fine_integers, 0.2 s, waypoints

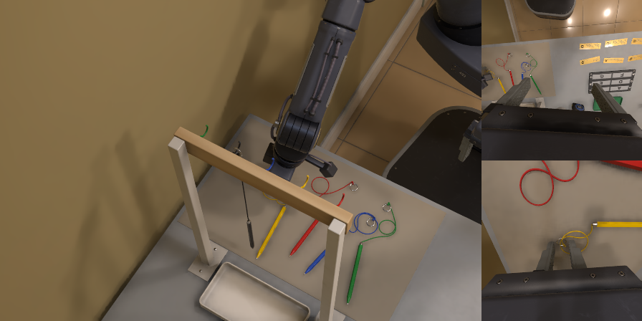R 618 -246 15, 7 -19 -98, 94 33 0, 25. L 504 140 326, 0 0 -100, 0 100 0, 110. Camera 1180 263 1422, -33 -37 -87, -66 75 -6
61788,-24598,1451,17123,24239,-1806,2489,50366,14007,32578,4,-31397,-6,11000

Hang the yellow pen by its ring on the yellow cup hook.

61782,-24512,1435,17120,24239,-1810,2189,50365,14017,32579,4,-31407,-3,11000
